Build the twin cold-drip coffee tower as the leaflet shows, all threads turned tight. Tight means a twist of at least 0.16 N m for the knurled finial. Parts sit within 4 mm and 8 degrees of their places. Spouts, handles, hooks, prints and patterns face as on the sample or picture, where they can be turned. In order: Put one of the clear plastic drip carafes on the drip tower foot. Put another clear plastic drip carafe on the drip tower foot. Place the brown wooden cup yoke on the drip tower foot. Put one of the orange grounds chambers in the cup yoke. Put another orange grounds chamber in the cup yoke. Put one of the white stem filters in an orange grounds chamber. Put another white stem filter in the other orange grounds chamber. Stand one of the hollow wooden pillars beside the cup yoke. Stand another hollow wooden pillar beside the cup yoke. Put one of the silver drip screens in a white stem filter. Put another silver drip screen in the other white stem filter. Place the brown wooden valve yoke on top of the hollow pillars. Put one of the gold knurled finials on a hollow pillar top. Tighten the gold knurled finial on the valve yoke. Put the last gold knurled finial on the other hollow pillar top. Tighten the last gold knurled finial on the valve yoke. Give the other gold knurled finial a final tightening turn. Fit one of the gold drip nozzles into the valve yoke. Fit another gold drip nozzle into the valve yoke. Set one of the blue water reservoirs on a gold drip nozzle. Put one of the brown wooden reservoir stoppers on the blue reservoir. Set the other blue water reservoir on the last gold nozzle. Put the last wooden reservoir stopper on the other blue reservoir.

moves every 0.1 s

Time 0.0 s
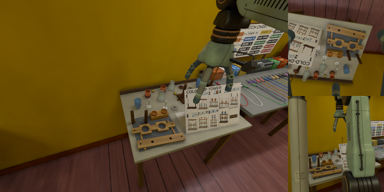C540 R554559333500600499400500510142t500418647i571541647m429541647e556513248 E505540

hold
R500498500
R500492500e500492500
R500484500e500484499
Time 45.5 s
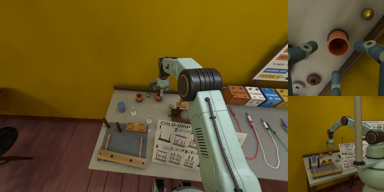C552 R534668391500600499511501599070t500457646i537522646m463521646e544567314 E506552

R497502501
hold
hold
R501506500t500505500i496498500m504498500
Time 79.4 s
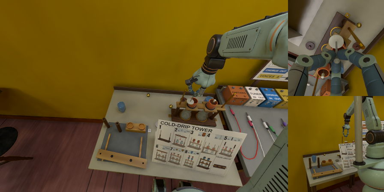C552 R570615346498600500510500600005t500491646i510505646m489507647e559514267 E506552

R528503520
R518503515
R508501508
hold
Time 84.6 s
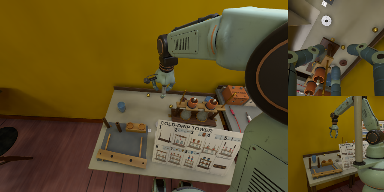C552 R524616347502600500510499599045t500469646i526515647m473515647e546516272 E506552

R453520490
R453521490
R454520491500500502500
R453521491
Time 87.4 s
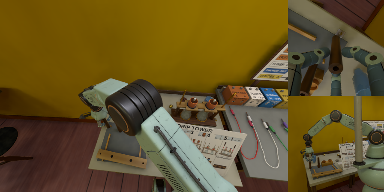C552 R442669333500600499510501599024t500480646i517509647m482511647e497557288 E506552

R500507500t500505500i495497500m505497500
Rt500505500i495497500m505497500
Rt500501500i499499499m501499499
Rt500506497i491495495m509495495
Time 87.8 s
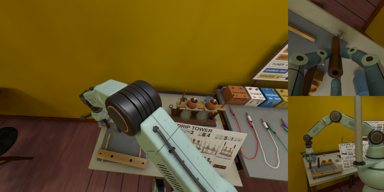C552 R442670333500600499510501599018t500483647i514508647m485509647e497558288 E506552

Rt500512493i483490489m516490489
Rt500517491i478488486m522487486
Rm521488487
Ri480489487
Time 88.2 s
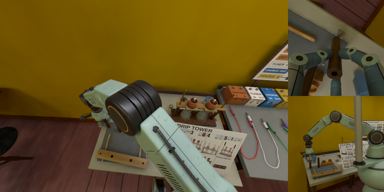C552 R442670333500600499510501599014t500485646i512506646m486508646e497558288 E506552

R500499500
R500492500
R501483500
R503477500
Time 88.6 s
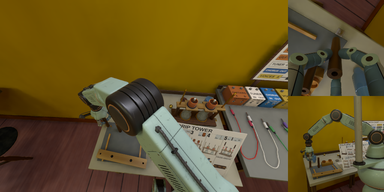C552 R442665333500600499510501599014t500485646i512506646m486508646e498555287 E506552

R508474501
R517473503
R526471505
R534469506
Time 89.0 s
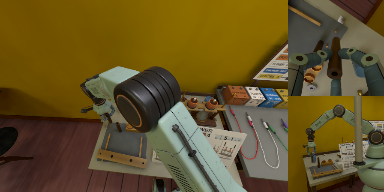C552 R451653335500600500510500599014t500485646i512506646m486508646e504546286 E506552

R539467507i480491487
R540467507
R540467508
R540468508
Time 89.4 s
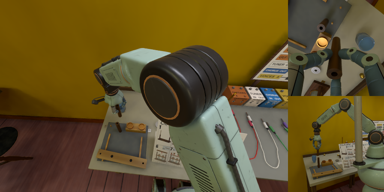C552 R469638338499600500510500599014t500485646i512506646m486508646e517533283 E506552

R540468507
R540468507499500499500
R540469507
R541469507
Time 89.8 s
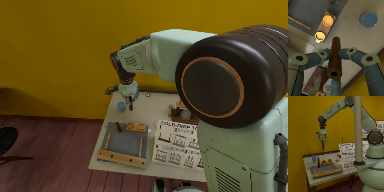C552 R487624341500600499510501599014t500485646i512506646m486508646e529524278 E506552

R541469508
R540470508
R542469508
R542470507
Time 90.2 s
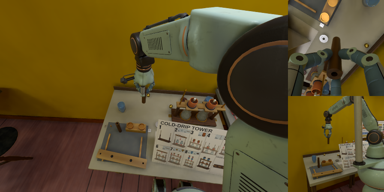C552 R505610344499600499510501599014t500485646i512506646m486508646e539518272 E506552

R542471507
R543472508
R544473508
R544475508499500499500i480491488m521487487
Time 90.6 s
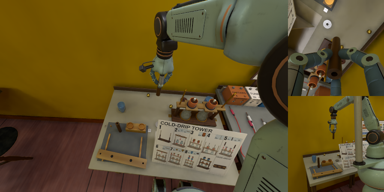C552 R524598348499600499510501599014t500485646i512506646m486508646e547514268 E506552

R546477509
R548482509
R549488509
R547492508
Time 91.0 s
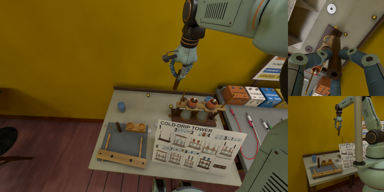C552 R545591351499600498510502599014t500485646i511507646m485508646e553514267 E506552

R544496508
R533498506
R522499504
R511500502
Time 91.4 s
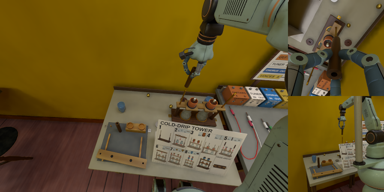C552 R558590354499600498510502599014t500485646i511507646m485508646e556514269 E506552

hold
hold
Ri482491489m522489487
R500501500500500499500
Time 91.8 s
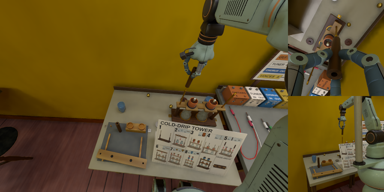C552 R559590354500600498510502599014t500485646i512507646m485508646e557514269 E506552

R499505500500500498500
R499509500500500498500
R499510500
R500509500499500499500
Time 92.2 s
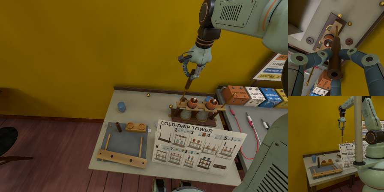C552 R559594354502600498510502599014t500485646i512507646m485508646e556515269 E506552

R500507500
R500507500500500500500
R500506500
R500505500
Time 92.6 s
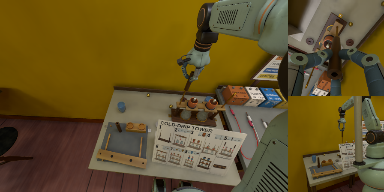C552 R559597354503600497510502599014t500485646i512507646m485508646e556515270 E506552

R500503500
hold
hold
R500510500
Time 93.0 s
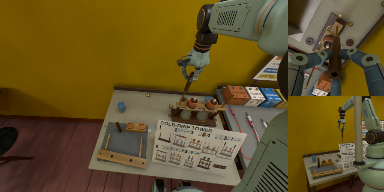C552 R558598354503600498510502599014t500485646i512507646m485508646e556515271 E506552

R500520500t499515491m523488486
R500527500
R500533500
R500536500
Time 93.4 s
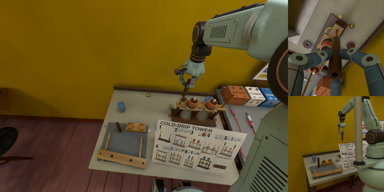C552 R558611354503600497510502599014t500485645i512507646m485508646e556517273 E506552

R500536500
R500535499
R500533499t499515492m522488486
R500527500
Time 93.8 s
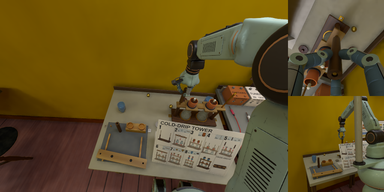C552 R559626353503600497510503599014t500485645i512507646m485508646e556520279 E506552

R500520500
R500513500
R500508500
R500504500
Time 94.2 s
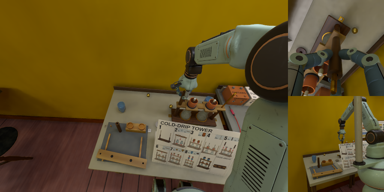C552 R559631353503600497510502599014t500485645i512507646m485508646e556522281 E506552

R500502500t499515492
Rt499515492
Rt499515492
Rt499511494i486493492m517491490
Rt500504498i495497498m506497497
Rt500499500i501500500m499500500
Rt500497500i503502500m497502500
Rt500495500i504503500m496502500
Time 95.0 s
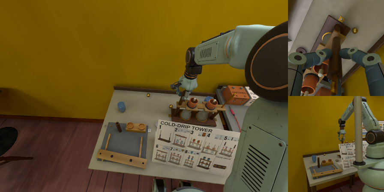C552 R559632353503600497510502599019t500483645i514508646m483510646e556522282 E506552

Rt500485501i514508500m489506500
Rt500487501i512507500m491506500
Rt500491501m493504500
Ri504502500
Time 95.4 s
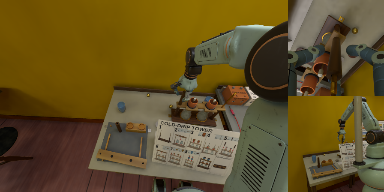C552 R559632353503600497510502599044t500470646i525515646m474515646e556522282 E506552

hold
R500498500
R500490500i500500501
R500482500
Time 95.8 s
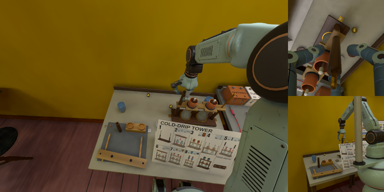C552 R559629353503600497510502599045t500469647i526515646m473515646e556522281 E506552

R500475499
R498470501
R491471507
R481477512
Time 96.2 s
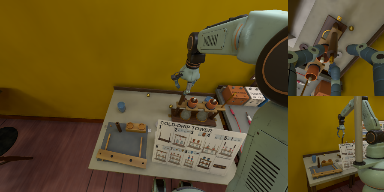C552 R557618355503600498510502599045t500469647i526515647m473515646e556519277 E506552

R467491508500500501500
R455503500501500501500
R451511491
R453514486
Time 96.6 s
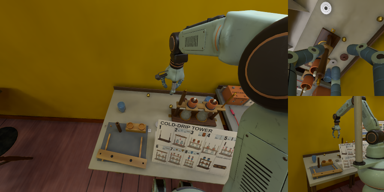C552 R537618354502600498510501599045t500469647i526515647m473515646e550520278 E506552

R455516484500500501500
R456518483
R456519482
R456519482500500501500
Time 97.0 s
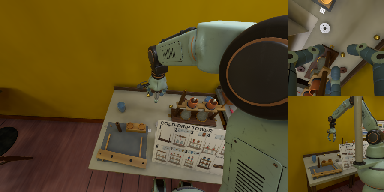C552 R519625348502600498510501599045t500469647i526515647m473515646e543520277 E506552

R456520483
R456521483
R457521483501500501500
R458521482
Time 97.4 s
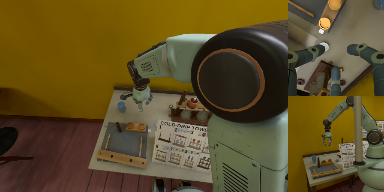C552 R498636339502600499510500599045t500469647i526515647m473515646e535523278 E506552

R457521483500500502500
R457522484
R457523483
R458523483
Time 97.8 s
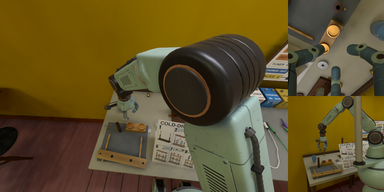C552 R479645332501600499511501599045t500469647i526515647m473515646e524528280 E506552

R460523484
R463521486
R471516489
R481509493
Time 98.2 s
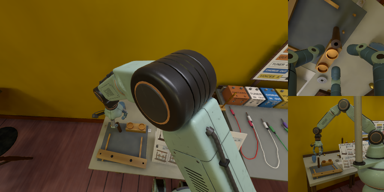C552 R465654326501600499511501599045t500469647i526515647m473515646e514534282 E506552

R492504496
R498501499
hold
hold
R501507500t500505500i495497500m504498500
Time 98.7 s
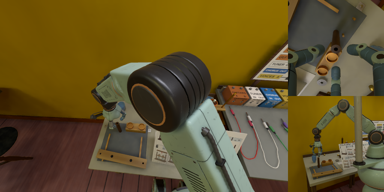C552 R463654326501600499510501599045t500469647i526515647m473515646e512535282 E506552

R501515500
R500520501t500505500i495497500
R500522501t500505500i495497500m504498500
R500523500t500505500i495497500m504498500
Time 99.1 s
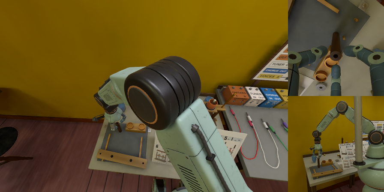C552 R463662326501600499510501599034t500475647i521512647m477513646e510539284 E506552

R500522500t500505500i495497500
R500517500t500505500i495497499m504498500
R500512500t500505500i495497499m504498500
R500507500t500505500i495497500m504498500
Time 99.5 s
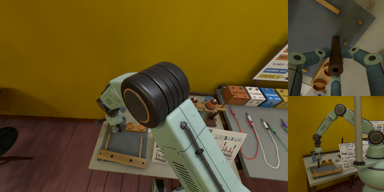C552 R463670326501600499511501599022t500482647i515509647m482511646e508544287 E506552

Rt500505500m504498500
Rt500505500i498499500m504498500
Rt500505497i493496495m507496496
Rt500511494i484491490m515491491
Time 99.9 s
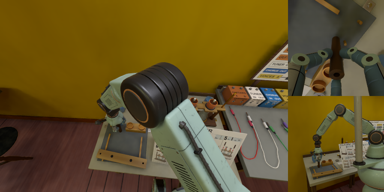C552 R463670326501600499511501599017t500485647i513508647m484510647e507544287 E506552

Rt500516490i478487485m521487486
Ri480489487
Rt500515492i480491487m520488488
R500498500
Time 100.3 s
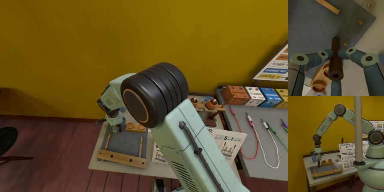C552 R463671326501600499511501599014t500486645i512506645m485510646e507544287 E506552

R500491500
R500483500
R502477500
R506474501
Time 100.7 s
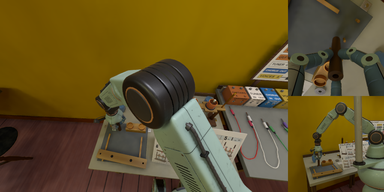C552 R464664326500600499510501599014t500486645i512506645m485510646e510540285 E506552

R514468504
R522465505500500500500
R528463506i480492488m520487488
R533462507
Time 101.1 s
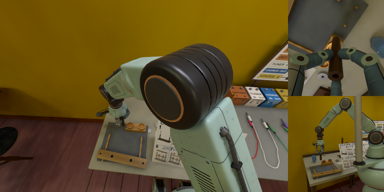C552 R473649328500600500510500599014t500486645i512506645m485510646e519530280 E506552

R537463508
R540466507
R543468507
R544472507
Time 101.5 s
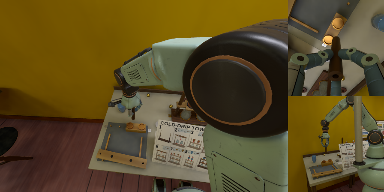C552 R488635331500600500510500599014t500486645i512506645m484509646e532520274 E506552

R546474507
R547474507
R547475506t500514493i479493488m520487487
R547477506500500498500
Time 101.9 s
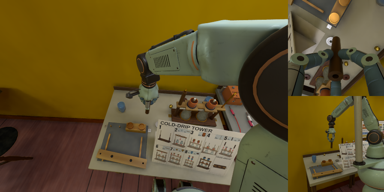C552 R510622334499600499510501599014t500486645i511506645m484509646e543514267 E506552

R548478507
R548478507
R549479506
R548480506
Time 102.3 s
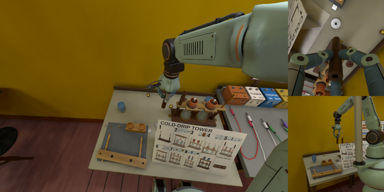C552 R532612336500600500510500599014t500486646i511507645m484509646e551511261 E506552

R549479507
R549480507
R550481507
R550481507
